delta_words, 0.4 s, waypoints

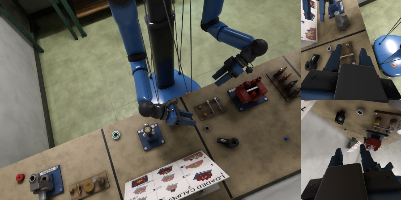R 92 915 299, 89 45 -10, -15 47 87, 45. L 232 891 489, -70 64 -32, -3 42 91, 46. Base. Camera 1071, -10 91 40, 99 11 0

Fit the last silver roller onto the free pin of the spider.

R right 96 down 94 near 3 tipaway 24 ccw 6 tipleft 13 L right 0 B500500500
